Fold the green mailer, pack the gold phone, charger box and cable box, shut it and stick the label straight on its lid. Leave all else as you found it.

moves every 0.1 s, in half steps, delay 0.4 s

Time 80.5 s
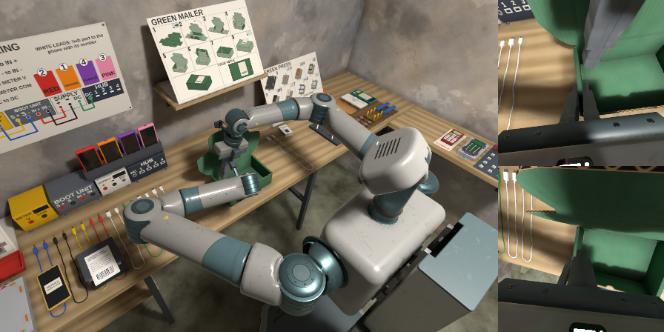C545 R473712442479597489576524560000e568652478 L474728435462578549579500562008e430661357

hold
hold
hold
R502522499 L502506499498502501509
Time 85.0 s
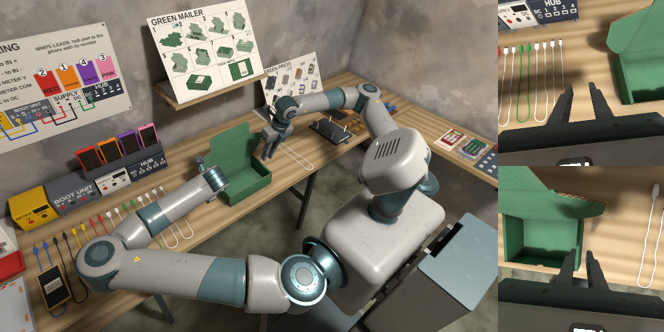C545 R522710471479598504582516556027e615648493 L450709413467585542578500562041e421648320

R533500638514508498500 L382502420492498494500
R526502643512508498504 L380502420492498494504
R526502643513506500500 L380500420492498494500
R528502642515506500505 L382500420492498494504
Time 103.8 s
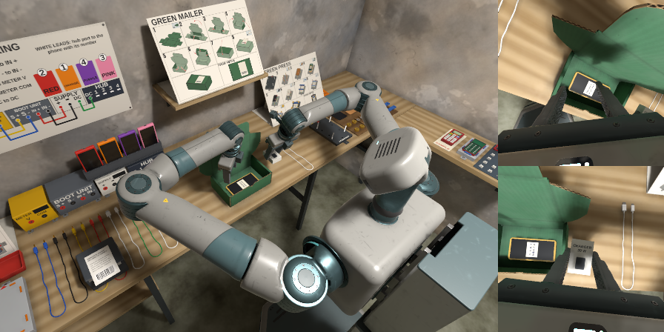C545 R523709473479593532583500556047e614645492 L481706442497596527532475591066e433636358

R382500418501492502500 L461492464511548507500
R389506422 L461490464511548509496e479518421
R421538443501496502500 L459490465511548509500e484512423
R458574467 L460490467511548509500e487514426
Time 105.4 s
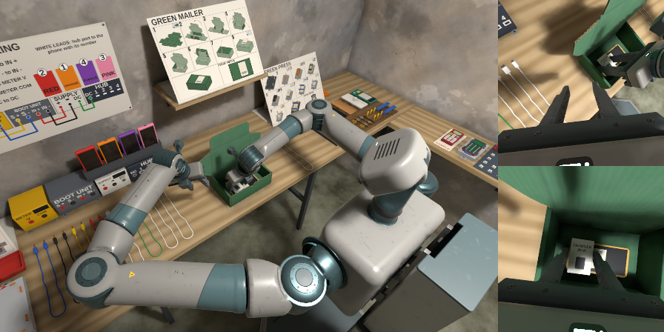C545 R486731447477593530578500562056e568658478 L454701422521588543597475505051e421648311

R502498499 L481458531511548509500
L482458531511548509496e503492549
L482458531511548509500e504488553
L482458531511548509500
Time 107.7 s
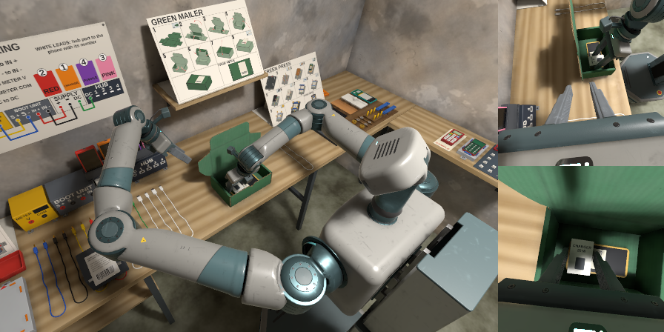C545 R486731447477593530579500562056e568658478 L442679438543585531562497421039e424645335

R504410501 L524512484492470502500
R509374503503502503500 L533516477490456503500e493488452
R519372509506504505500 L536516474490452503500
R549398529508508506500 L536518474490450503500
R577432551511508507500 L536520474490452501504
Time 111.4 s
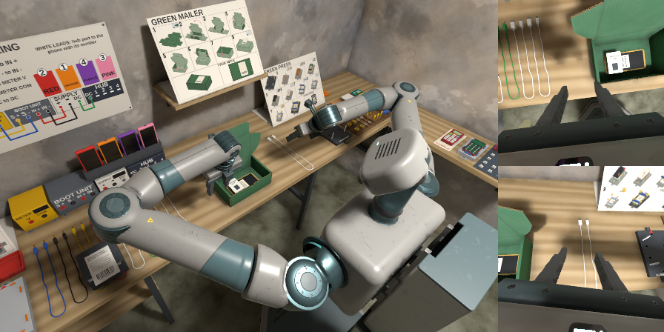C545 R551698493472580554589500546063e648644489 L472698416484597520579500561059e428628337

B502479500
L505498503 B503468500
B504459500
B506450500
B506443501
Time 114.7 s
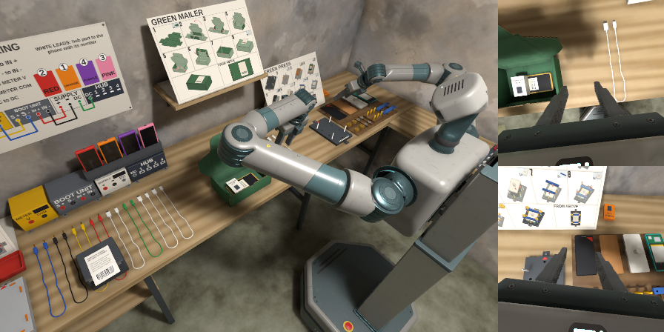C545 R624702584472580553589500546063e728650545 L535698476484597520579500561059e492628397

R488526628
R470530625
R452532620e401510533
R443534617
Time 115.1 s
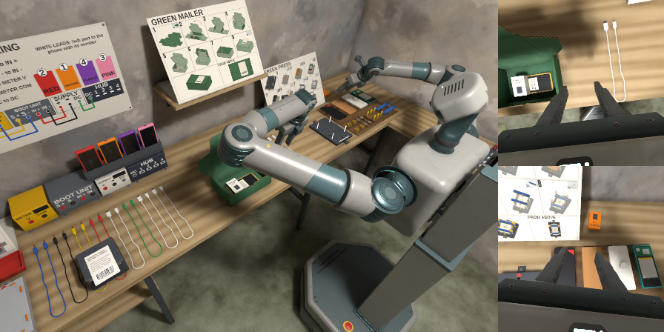C545 R631704605472580553589500546063e731651544 L536698476484597520579500561059e492628397

R438536614502500499500
R440534607
R455524575
R473512540
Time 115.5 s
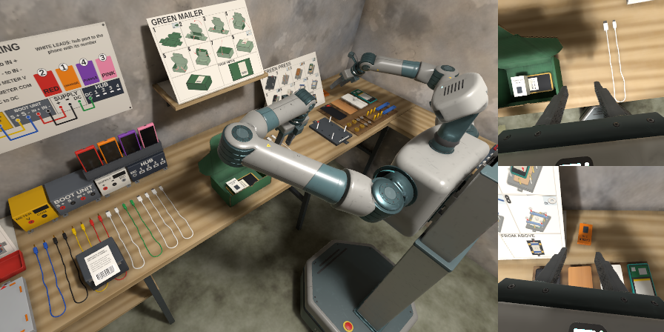C545 R628710627472580552589501546063e721653548 L535698476484597520579500561059e492628397

hold
R496496499
hold
hold
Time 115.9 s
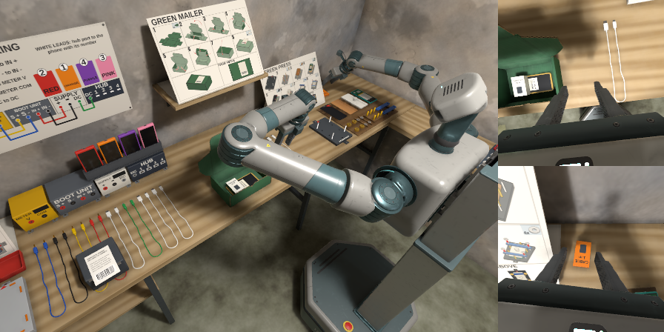C545 R619716644472581552588500547063e702656553 L535698476484597520579500561059e492628397

hold
hold
R497496497
hold
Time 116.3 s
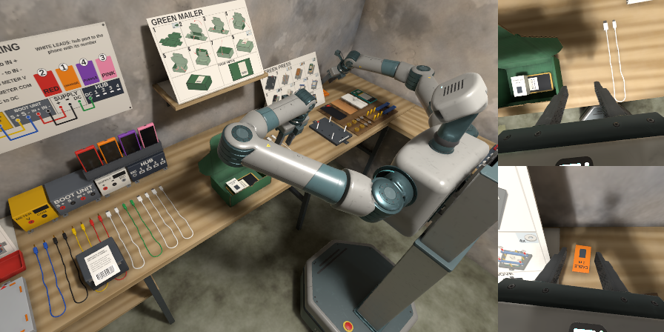C545 R618716646472580553589500546063e700657553 L536698476484597520579500561059e492628397

R497496497
hold
hold
hold
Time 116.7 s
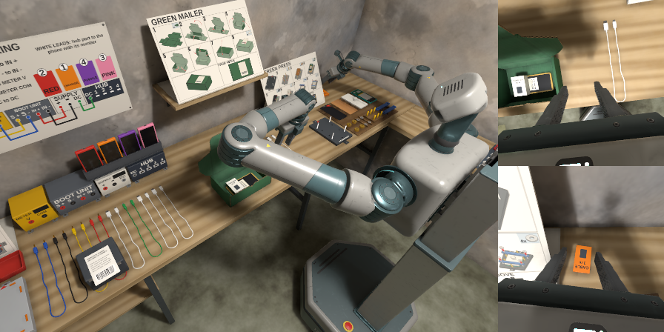C545 R617716646472580553589500546063e700657553 L535698476484597520579500561059e492628397

R504530513
R507560529
R507580529
R504574520
R502558506
R502542499
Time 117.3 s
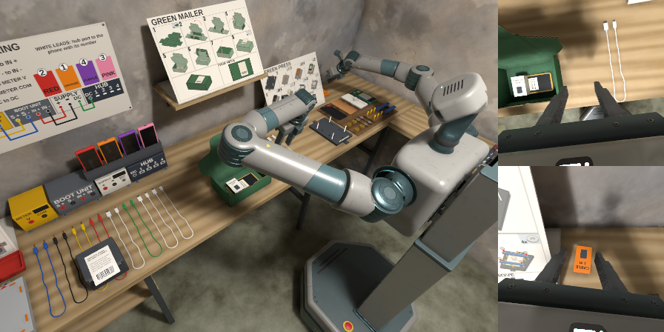C545 R617717647472580553589500546063e699657553 L535698476484597520579500561059e492628397

R501526496
R501516497
hold
hold
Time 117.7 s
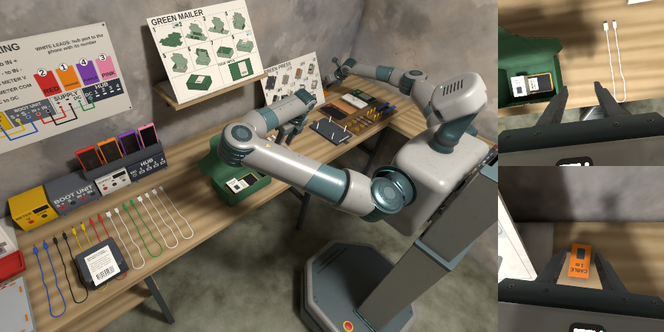C545 R618730651472580553589500546063e695664553 L535698476484597520579500561059e492628397

hold
R501496496500500500460
R501496496500500500460
R501496497500500500460
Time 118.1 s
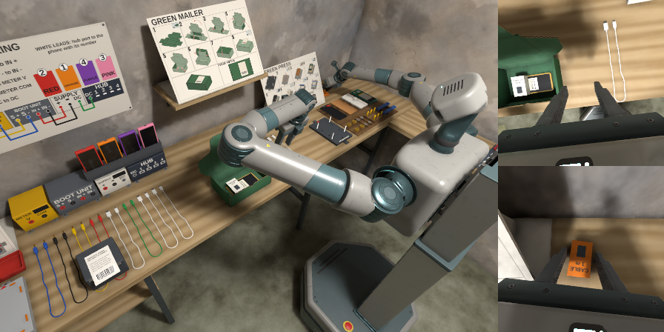C545 R618734651472580553589500546063e695666553 L535698476484597520579500561059e492628397

R501496497501500502490
R499496498501500502490
R501498497502500499490
R499494496
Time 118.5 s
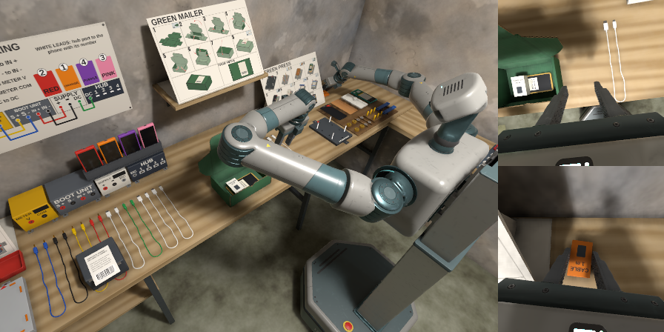C545 R618734651472580553589500547046e695666553 L535698476484597520579500561059e492628397

R499482496
R502464493
R513436475
R527410452
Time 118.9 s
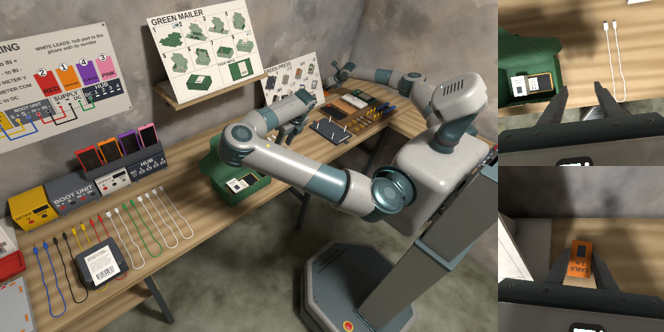C545 R618734651472580553589500546046e695666553 L535698476484597520579500561059e492628397

R542404426
R551408408498498501500
R557424394e609458474
R558434385
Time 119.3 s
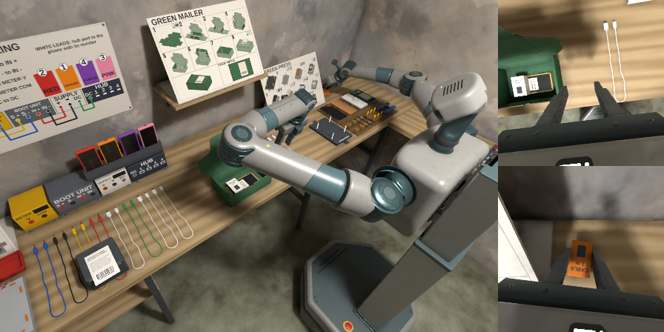C545 R618729650472580554589500546046e697663553 L535698476484597520579500561059e492628397

R556444379
R551448375
R535452371
R517458367
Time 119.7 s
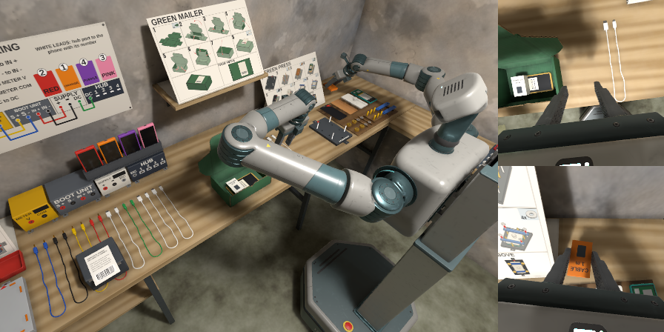C545 R625715637472579554588500547046e714656551 L536698476484597520579500561059e492628397

R493468364
R471478362
R458484362
R453486364500500500500e468484512
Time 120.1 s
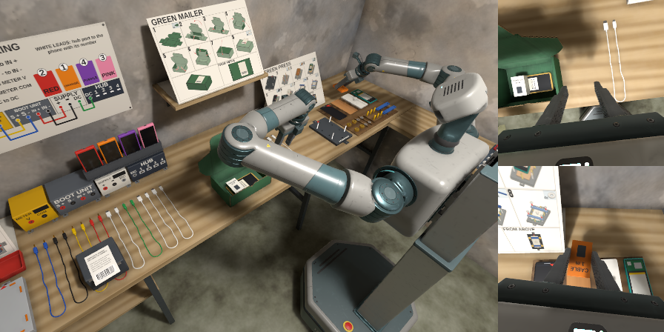C545 R633706618471579554588500547046e730652545 L536698476484597520579500561059e492628397

R451488365
R451488365
R450488363
R451488365
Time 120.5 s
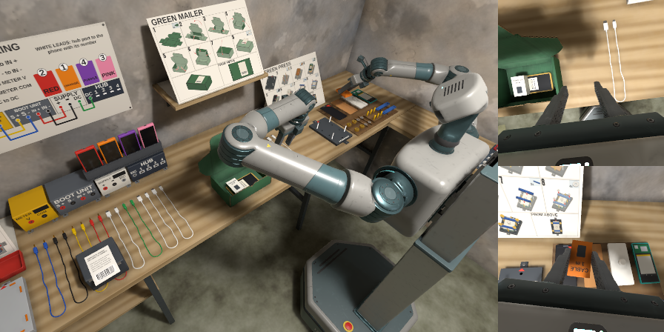C545 R631702596472580554588500547046e733651543 L535698476484597520579500561059e492628397

R451488365
R453488372e405474526
R466492406e424476518
R481494447
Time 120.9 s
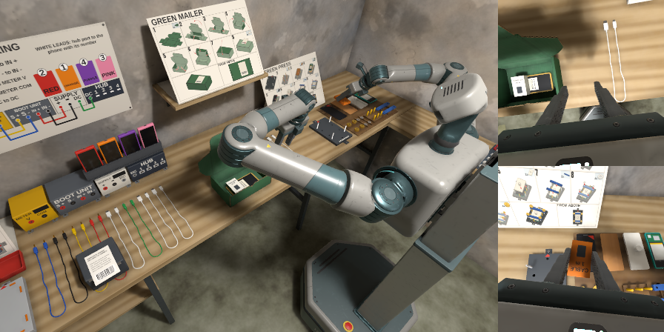C545 R623700575471579554588500547046e727648546 L535698476484597520579500561059e492628397

hold
hold
hold
hold
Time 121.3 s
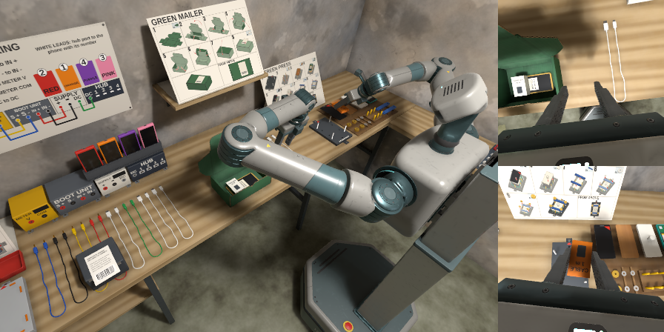C545 R616698557471579554588500547046e713645550 L535698476484597520579500561059e492628397

hold
B500501500
R501498497 B500506500
B499515500
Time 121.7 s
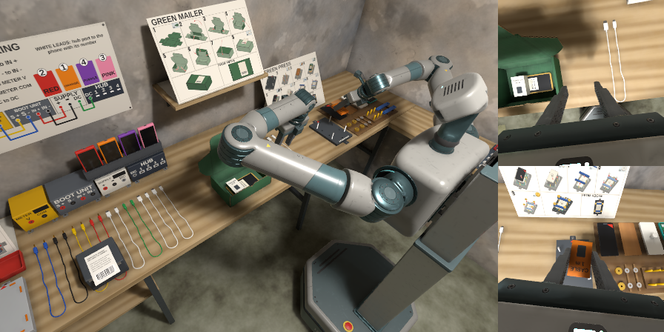C545 R614698552471580553588500547046e711644550 L535698476484597520579500561059e492628397

B499526500
B499536501
B498546501
B497554501
R501498496500502500500 B497560501
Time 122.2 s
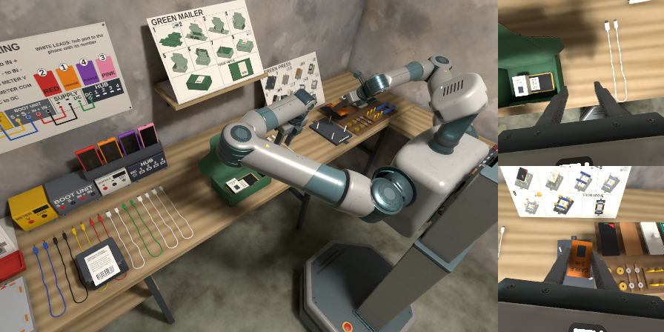C545 R613699551471580553588501547046e709644548 L534698475484597520579501561059e490628395

B498564501
B498567501
B497569501
R499498498 B497568502
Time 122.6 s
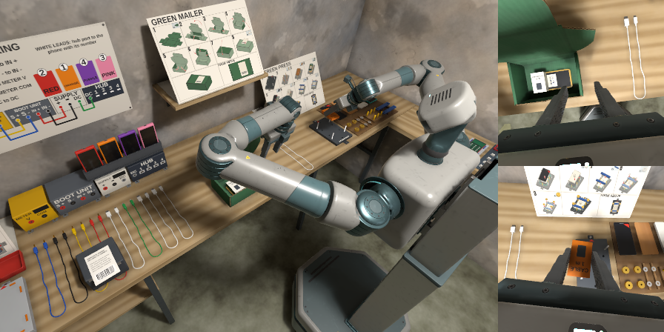C545 R598698539471580553588500547046e694644537 L519698462484597520579500562059e475628383

B497566502
B497562501
B498556501
B498548501
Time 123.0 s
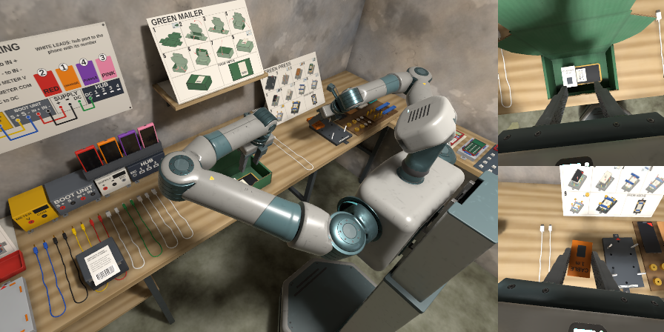C545 R576699520472580553588500547046e672644519 L497698444484597520579500562059e454628364

B499539501
B499530500
B499519500
B499509500
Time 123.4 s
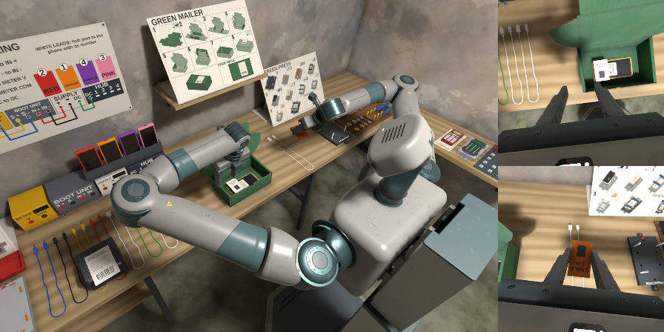C545 R555698502472580554588500547046e651644502 L476698425484597520578500562059e434628346

hold
hold
hold
hold
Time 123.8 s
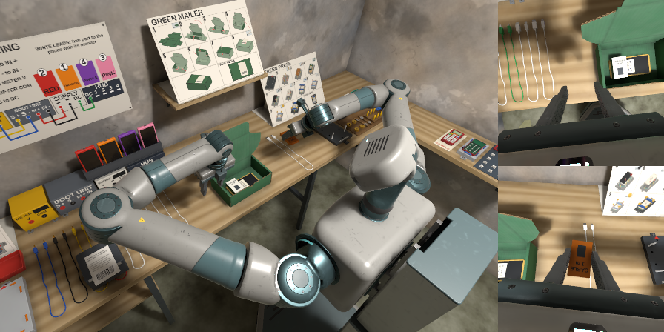C545 R544698494472580553588500547046e641644493 L466698416484597520578500562059e424628338

hold
R483524466500496500500 L491492505504516499500
R462548434500492500500 L485484513506532498500
R436560409500488500500 L477480520510544499500
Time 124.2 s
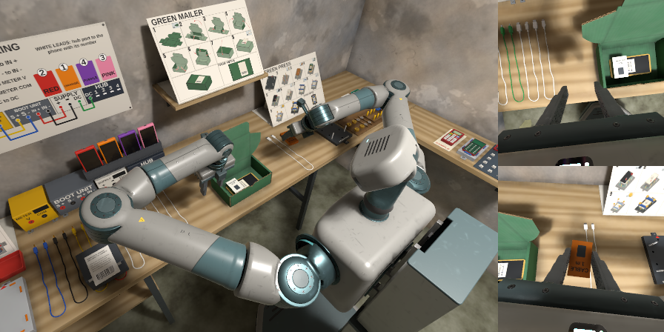C545 R544698494471580553588500547046e641644493 L466698417484597520578500562059e423628337

R415552403500488500500 L473480519510548499500
R400534408500488500500e347510507 L473480519512550498500
R389520416500488500500 L473478521511550496494
R382508420500486500500 L475476521511550496500
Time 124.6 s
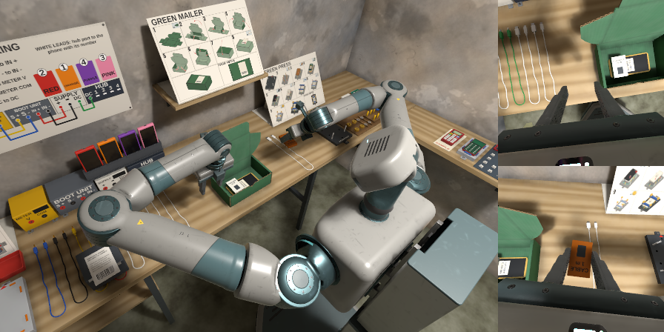C545 R542702490470580553587500549046e637645494 L465697417486596522582499557059e422629335

R378504421500486500500 L476476522512550498500
R377502424500486500500 L476476522512550498500
R383508428500488500500 L476478522510550499496e493520479
R417538449 L474476523512548498500e496518487
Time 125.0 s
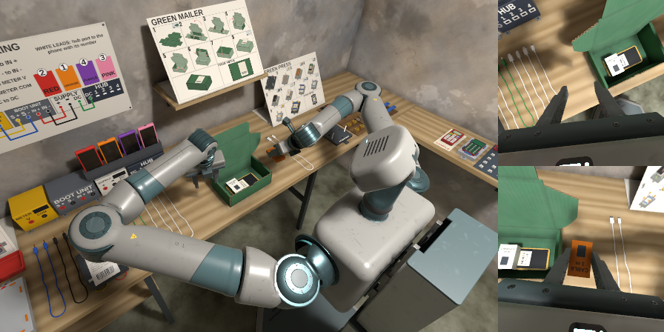C545 R527709475467580551584500554046e613647495 L461694421494595531595495532053e420633328

R455574470 L476478522510548499500e495520491
R488596489 L476476522512550498500e497518497
R501598497499498503500 L478476524512550498496
R504580499 L476476524512550498500
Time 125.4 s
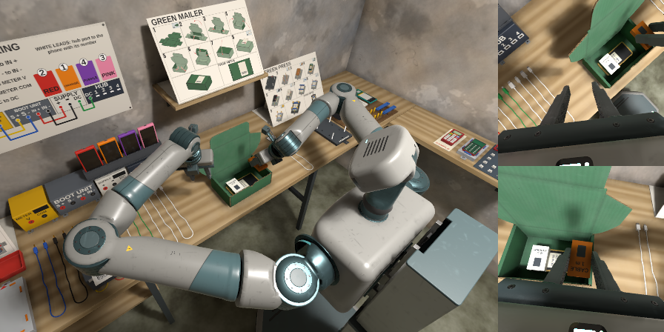C545 R507710463464580548580499560046e589648492 L456691425505593536600493504049e419637323

R504558499 L476478522510550499500
R504532499 L476478522510550499500
R502514499500500500510 L476478522510550499496
R502504499500500500509 L478478522512550498500
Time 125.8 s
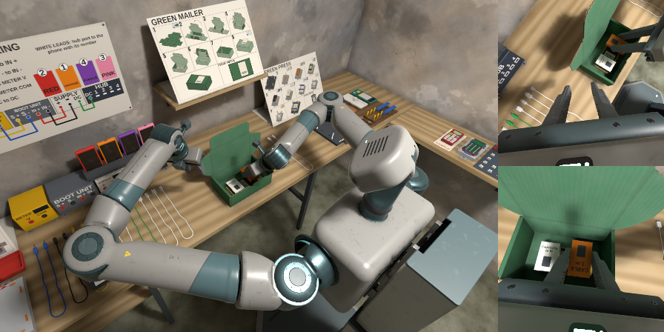C545 R501723460463580548579499562046e582657490 L452687428517591539597492475045e418639321

L478476524512550498500
L478478522512550498500
L478478522510546499500
L484484516508534499500
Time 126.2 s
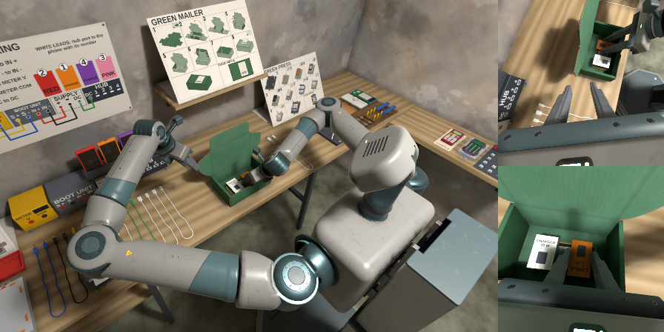C545 R501731460463580547579500562054e582662490 L447684432529588537586493449041e418642325

hold
hold
R504496499 L504496499500502500496
Le502494506
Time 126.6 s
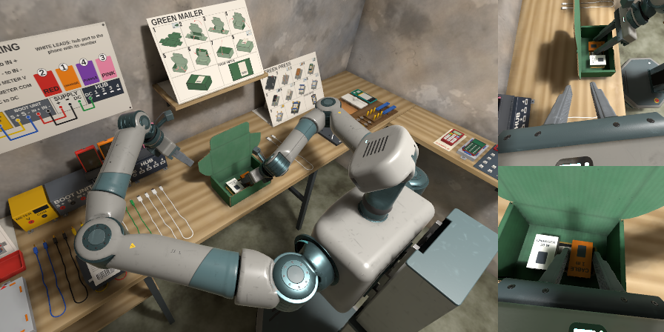C545 R501731459463580547579500562055e581662490 L443681436540585533568496427041e419645331

hold
hold
hold
hold
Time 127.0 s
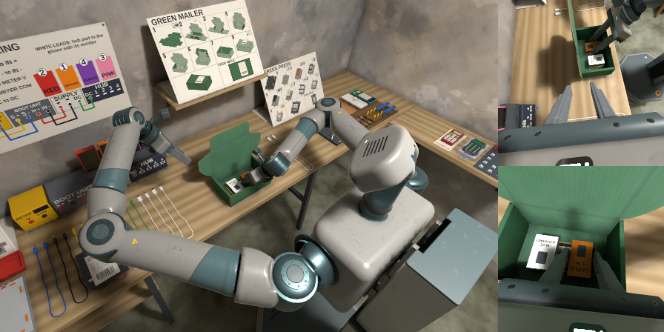C545 R501731459463580547579500562055e582662490 L442680437543585531562497421037e419645334

hold
hold
R504500501 L504498501
R507500502
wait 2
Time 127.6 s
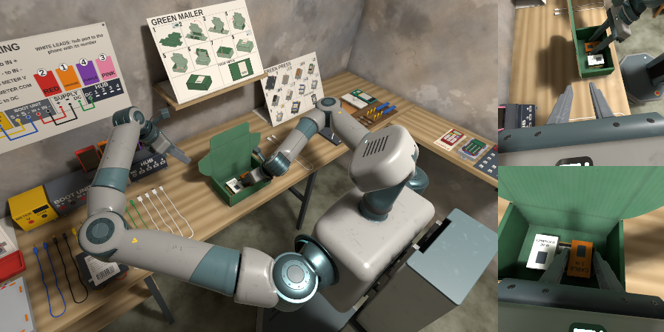C545 R501731460463580547579500562055e582662490 L442680437544585531562497421037e419644334

hold
hold
R502454499 L536512526
R502414499498502501500 L569528554
R503392501490510501500 L599540574e515510569
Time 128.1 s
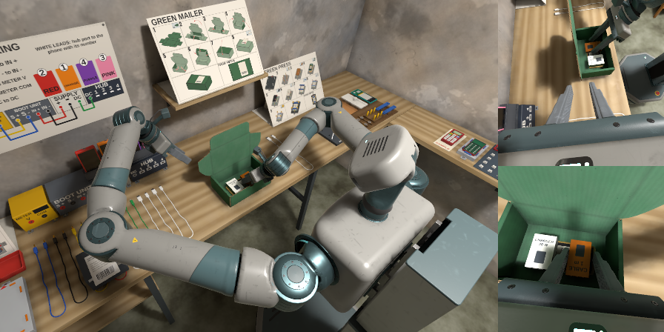C545 R501731460463580547579500562055e582662490 L442680437544585531562497421037e419644334

R510404505480522502500 L603542574
R521424512471530503500 L576530554
R532442521468534504494 L543516528
R546458534467534502500
R557470541467534502496
